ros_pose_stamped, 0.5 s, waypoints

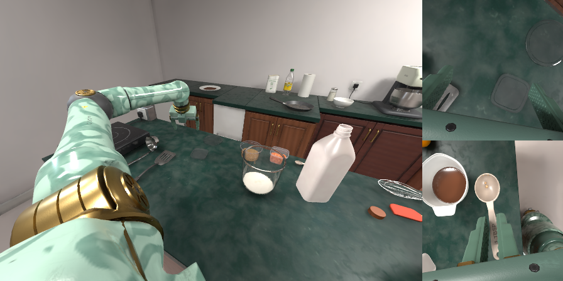R 445 -159 374, 18 -30 -94, -84 -55 1, 12. L 401 697 192, 22 29 -93, 79 -62 0, 101. Base. Head 55 32. Camera 115 78 535, 49 69 -53, 82 -57 0
right_pose: {position: {x: 0.4450, y: -0.1594, z: 0.3741}, orientation: {x: 0.866, y: -0.468, z: 0.154, w: 0.087}}
right_gripper: {position: 0.0123}
left_pose: {position: {x: 0.4011, y: 0.6975, z: 0.1921}, orientation: {x: -0.883, y: -0.430, z: -0.167, w: 0.082}}
left_gripper: {position: 0.1010}
base: {forward: 0.0000, left: 0.0000, turn_left: 0.000}
head: {pan: 0.960, tilt: 0.558}

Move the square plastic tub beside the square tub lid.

right_pose: {position: {x: 0.4473, y: -0.1633, z: 0.3725}, orientation: {x: 0.865, y: -0.473, z: 0.150, w: 0.083}}
right_gripper: {position: 0.0088}
left_pose: {position: {x: 0.4032, y: 0.6949, z: 0.1937}, orientation: {x: -0.883, y: -0.430, z: -0.166, w: 0.084}}
base: {forward: 0.0241, left: -0.0337, turn_left: -0.229}
head: {pan: 0.958, tilt: 0.558}
